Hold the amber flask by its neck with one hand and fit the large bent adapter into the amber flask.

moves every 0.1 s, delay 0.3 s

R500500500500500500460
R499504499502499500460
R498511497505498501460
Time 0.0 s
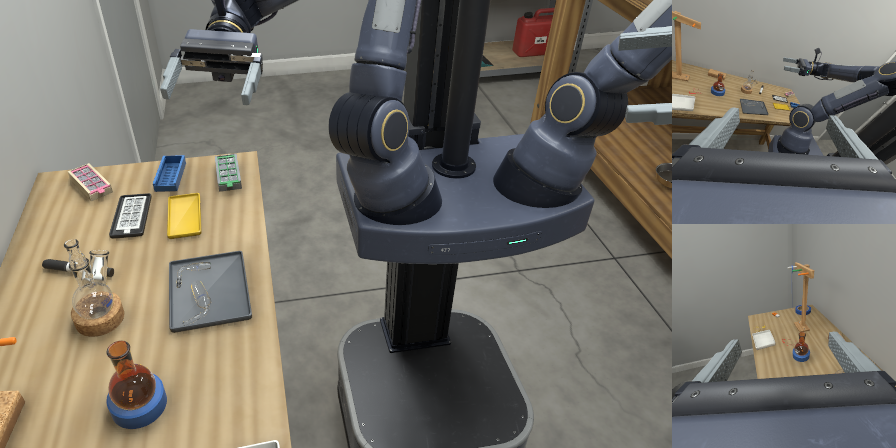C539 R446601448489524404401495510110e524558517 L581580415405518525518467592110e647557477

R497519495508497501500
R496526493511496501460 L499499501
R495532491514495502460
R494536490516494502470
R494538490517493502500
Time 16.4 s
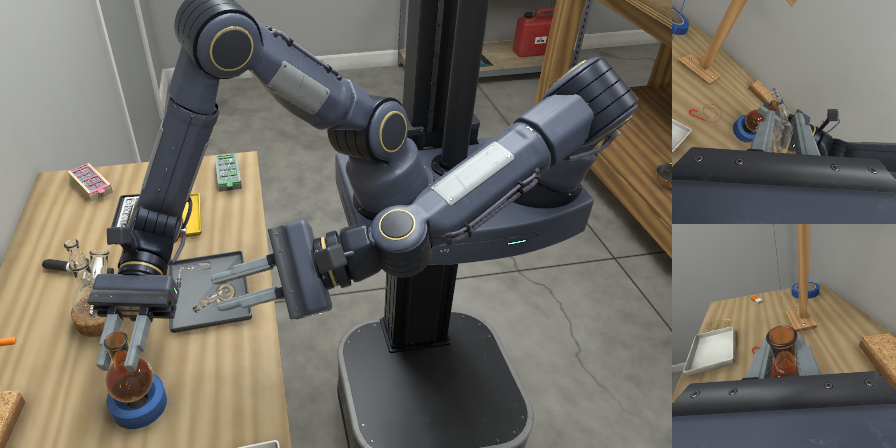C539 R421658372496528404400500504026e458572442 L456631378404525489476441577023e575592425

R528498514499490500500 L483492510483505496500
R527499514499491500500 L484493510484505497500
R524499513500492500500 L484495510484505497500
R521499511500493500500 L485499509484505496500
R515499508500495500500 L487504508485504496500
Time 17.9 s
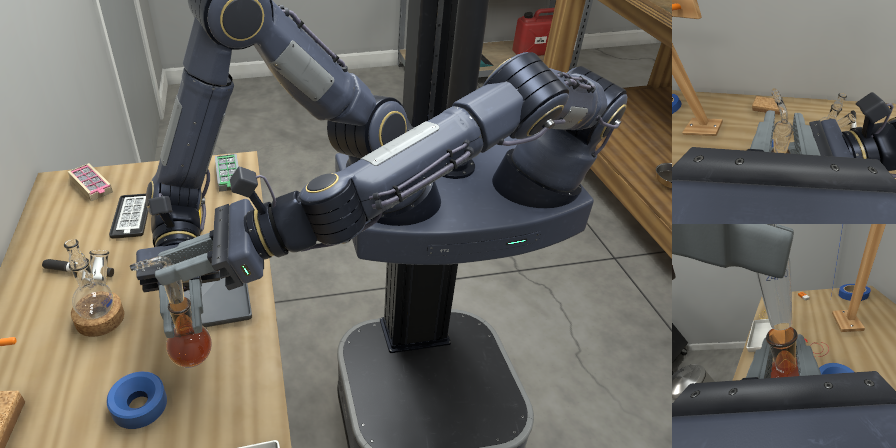C539 R442655382520528406402500479026e461567447 L438630387406532489488500599023e559595433

L502509502
L501510502
L501512502
L501515502
L501516501
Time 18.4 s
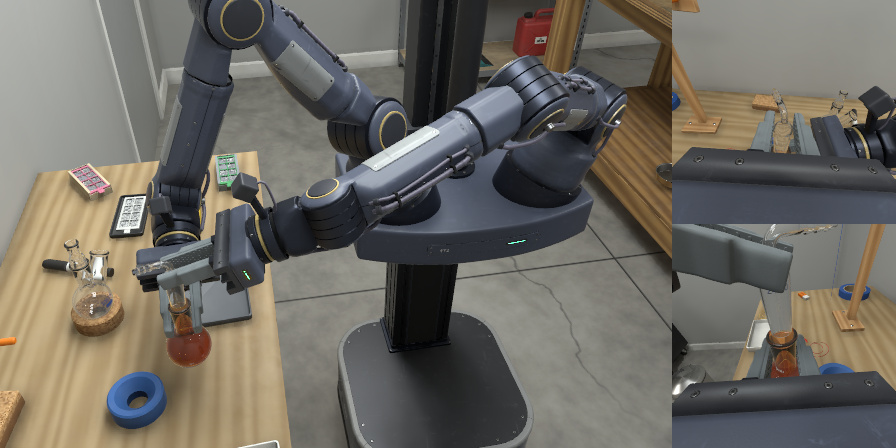C539 R442655382520528406402500479026e461567447 L438633387406532489488500599023e560596432

L501515501
L501513502
L501510502
L502508501
L502509501
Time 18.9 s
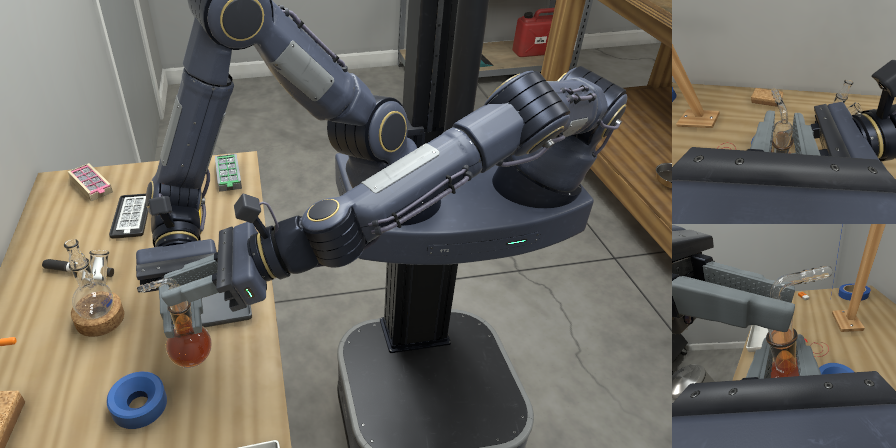C539 R442655382520528406402500479026e461567447 L438641387406532489488500599023e560601429

L502512501
L502513501
R501495502 L502512502
hold
hold
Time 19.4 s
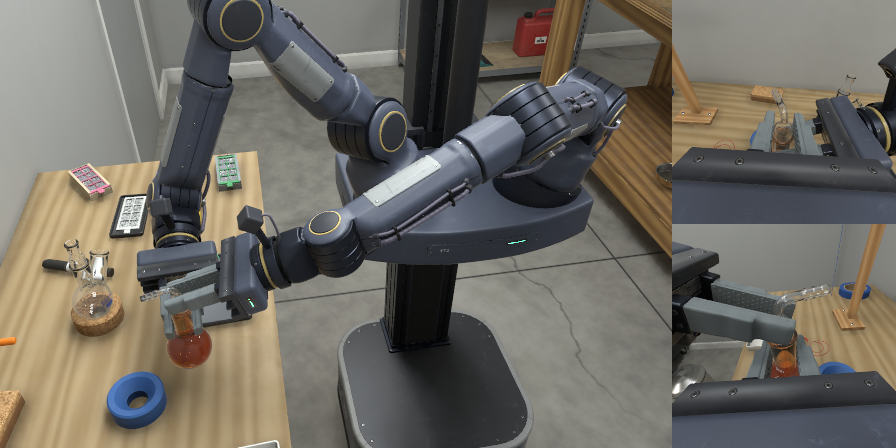C539 R442656382520529406402500479026e461567447 L438644387405530489488500599023e561603428

hold
L501507502
L501504502
L501501502
L501499502
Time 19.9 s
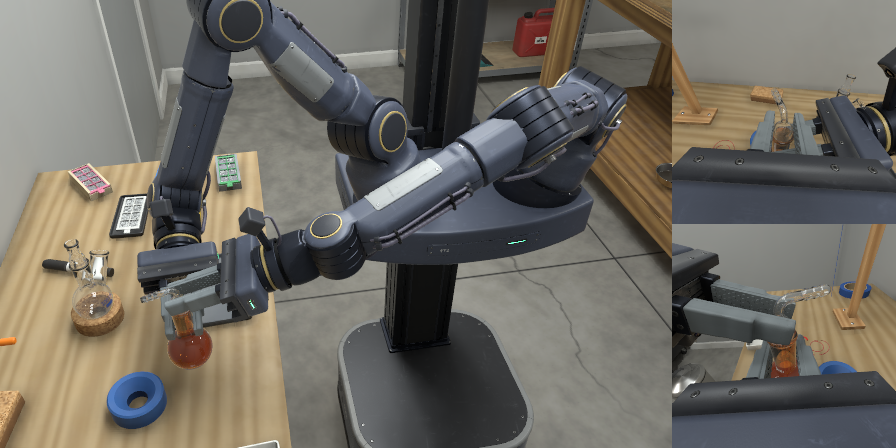C539 R442656382520528406402500479026e461567447 L438644387405530489488500599023e561603428

L502498502
L502498502
hold
hold
L501499501500500500517
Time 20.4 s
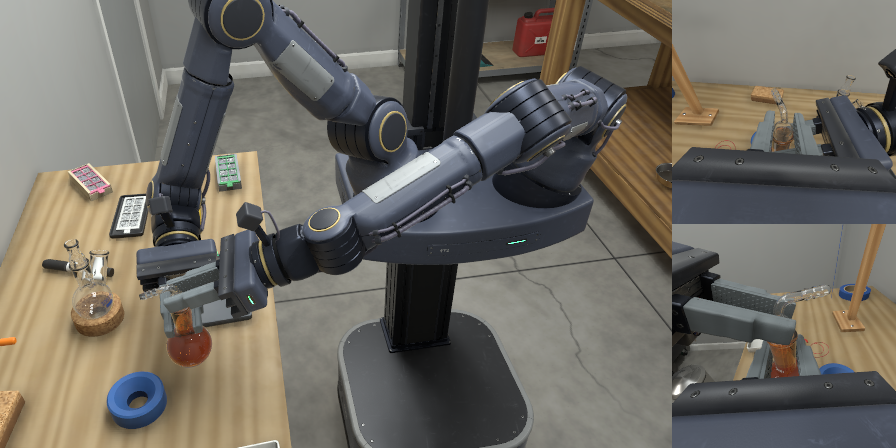C539 R442655382520528406402500479026e461567447 L438643387406531489488500599023e560602429

hold
hold
hold
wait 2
L506497502
L513495503
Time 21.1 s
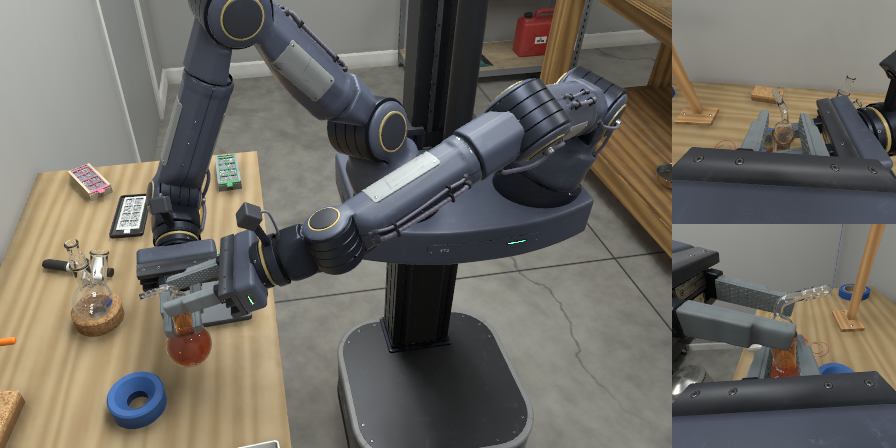C539 R442655382520528406402500479026e461567447 L438643387406531489488500599040e560602429

L523490504
L532486506
R497498499500501500500 L536479505
R491498496500504500500 L534473505
R481499492500508500500 L528473505
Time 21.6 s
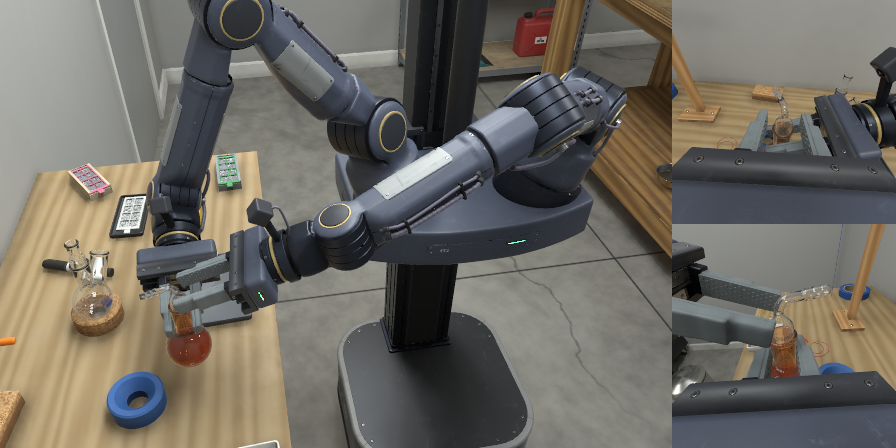C539 R442655382520528406402500479026e461567447 L443641388406531489488500599040e566598427

R472499487500511500500 L520479504
R466499484500513500500 L512487503
R464499483500515501500
R469504486500513501500
R479512491500509500500 L501499501
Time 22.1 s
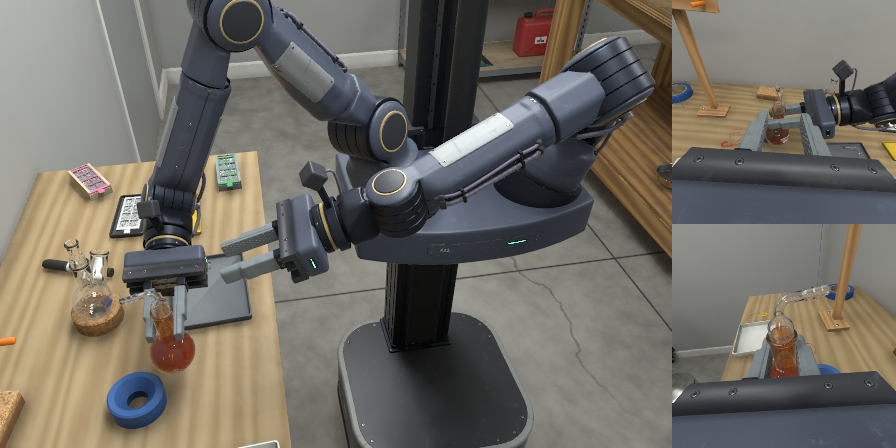C539 R434655378510528405401501489026e461568446 L459629389406531489488500599040e582585426

R489517496500505500500
R496517499
R500514501
R501511502
R501507501
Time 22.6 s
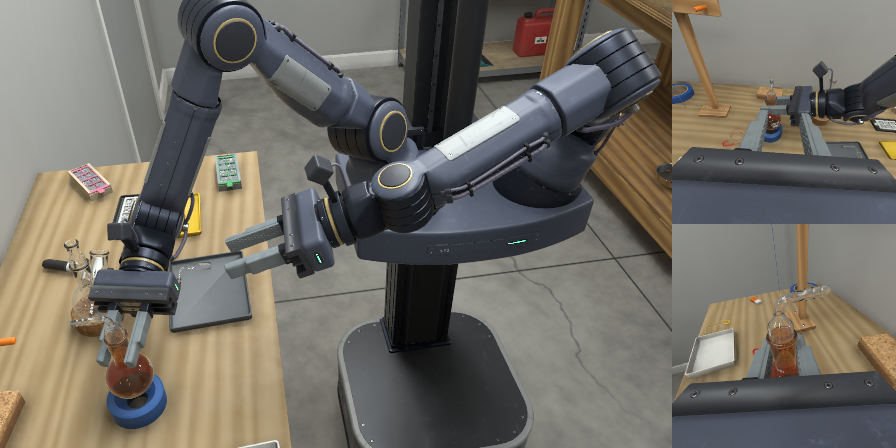C539 R420661371492528404400500508026e457574440 L460628389406531489488500599040e583584426

hold
hold
hold
R501499502500500500530
hold
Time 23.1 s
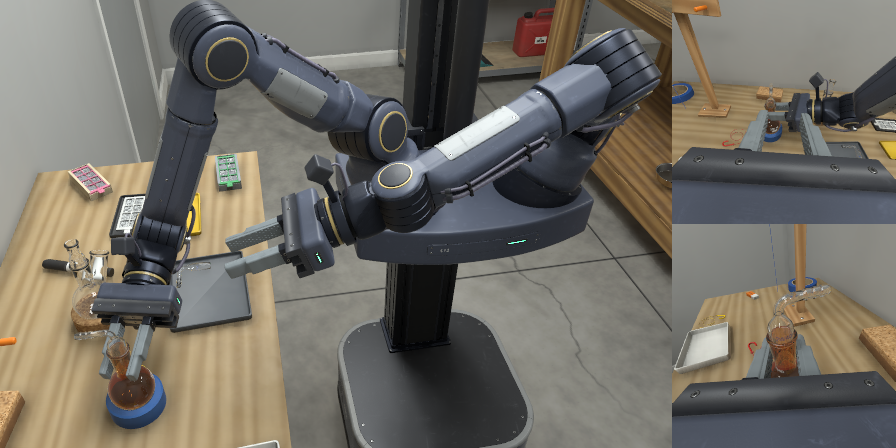C539 R420665371492528404400500508026e455577438 L460628390406531489488500599040e583584426

hold
R501499501
hold
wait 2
R501499501
R501498505
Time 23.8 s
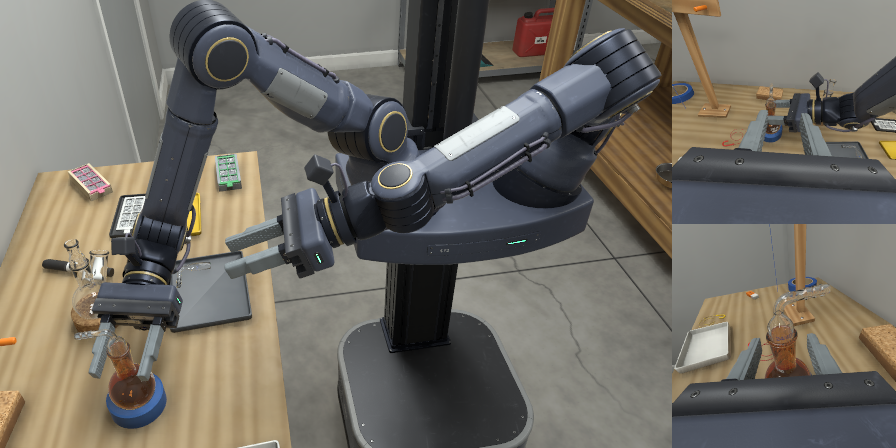C539 R420665371492528404400500508056e455577439 L460628390406531489488500599040e583584426

R502495513
R503491523
R504486532
R503480536
R503474535
R503474529
R503479521
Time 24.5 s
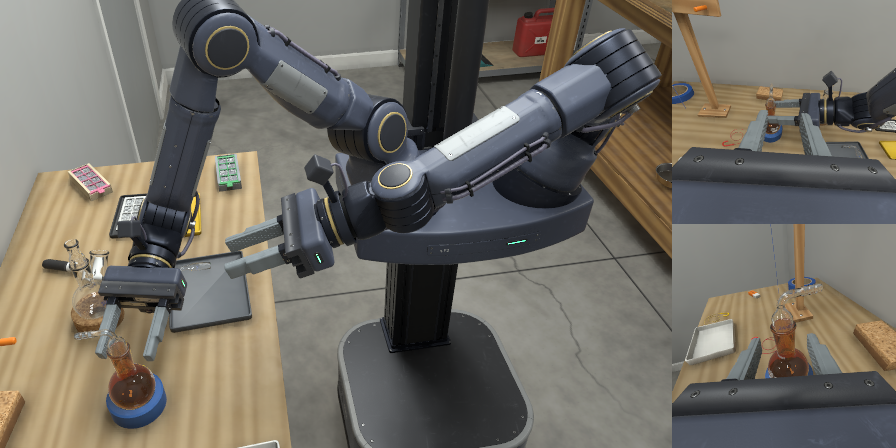C539 R421661382492528404400500509056e457571445 L460628390406531489488500599040e583584426

R502488512
hold
hold
hold
hold
